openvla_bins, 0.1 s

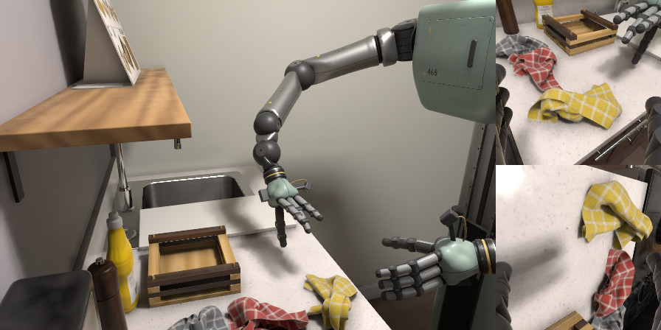R 117 177 906, 28 90 -33, 30 -41 -86, 126, tips 0 -75 145, 23 103 129, 0 74 146, -23 102 129. L 273 187 694, -88 17 44, 37 -31 88, 126, tips 0 76 145, 23 -74 147, 0 -74 147, -23 -74 147. Base. Camera 1465, -1 -94 -33

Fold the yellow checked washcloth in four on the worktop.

128 129 127 130 128 129 235 128 131 128 128 128 128 128 126 128 128 128 128 128 128 128 128 128 128 255 128 128 128 128 128 128 128 128 128 128 128 128 128 128 128
